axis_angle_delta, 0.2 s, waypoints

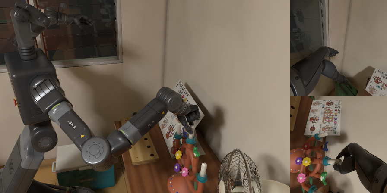R 489 -517 340, 28 -36 -89, 78 62 0, 11, tips 15 28 125, 15 62 126, 7 45 62, -10 42 56, -22 42 51. L 383 332 576, 65 -39 -66, -70 -64 -31, 96, tips 15 12 123, 21 -106 124, 4 -106 125, -13 -107 122, -28 -104 102. Base. Camera -118 -1155 971, 45 75 -49, 86 -51 1

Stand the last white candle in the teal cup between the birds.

right position: 0.0 0.0 -0.1; rotation: -0.94 -0.34 -0.01 0.5; gripper: 2.0; thumb: 0.0 -0.8 0.0; index: -0.1 0.9 -0.1; middle: 0.0 -0.1 0.4; ring: 0.0 -0.1 0.2; little: 0.1 -0.2 0.2
left position: 0.0 0.0 0.0; rotation: -0.65 0.70 0.30 0.1
base: 0.0 0.1 0.0
